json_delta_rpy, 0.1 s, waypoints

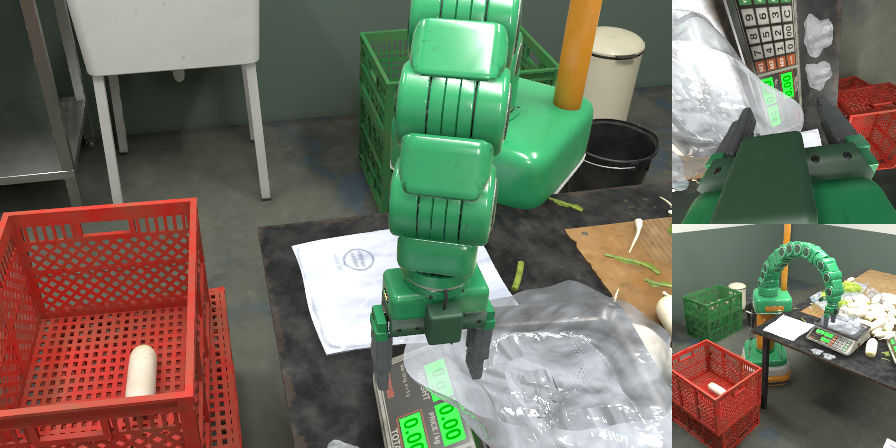R 727 288 932, 0 1 -100, 68 -73 0, 89. Camera 1250 536 1539, -66 -46 -59, -57 82 -1

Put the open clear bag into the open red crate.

{"arm": {"position": {"x": -0.2, "y": 0.1, "z": -32.4}, "rotation": {"roll": 0.2, "pitch": -0.1, "yaw": 0.5}, "grip": 0.80}}
